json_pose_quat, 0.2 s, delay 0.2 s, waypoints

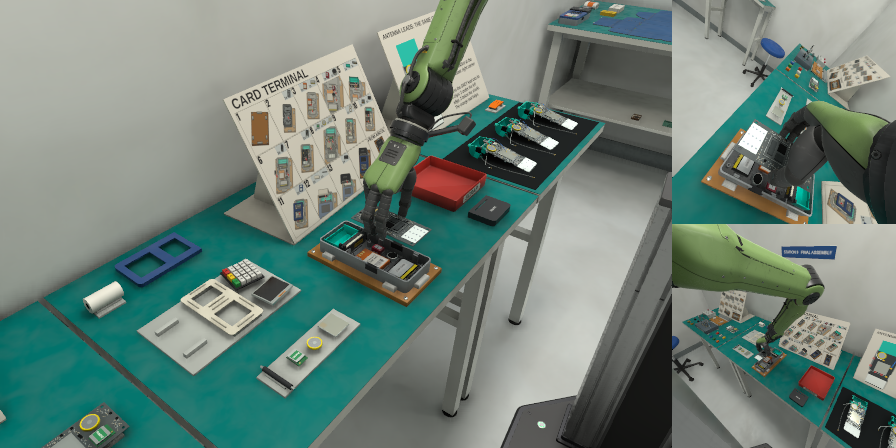R 221 -509 932, -2 0 -100, 99 -12 -2, 55, tips 15 12 125, 23 82 125, 6 82 125, -10 43 56. Base. Camera 898 -182 1443, -69 -45 -57, -54 84 0
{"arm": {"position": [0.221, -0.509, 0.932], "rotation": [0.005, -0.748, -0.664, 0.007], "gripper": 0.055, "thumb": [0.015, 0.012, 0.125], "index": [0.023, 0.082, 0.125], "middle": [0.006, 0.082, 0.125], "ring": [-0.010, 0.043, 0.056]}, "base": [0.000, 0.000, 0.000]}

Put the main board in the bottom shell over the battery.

{"arm": {"position": [0.221, -0.509, 0.926], "rotation": [0.006, -0.748, -0.664, 0.008], "gripper": 0.041, "thumb": [0.016, 0.026, 0.123], "index": [0.023, 0.073, 0.125], "middle": [0.006, 0.076, 0.123]}}
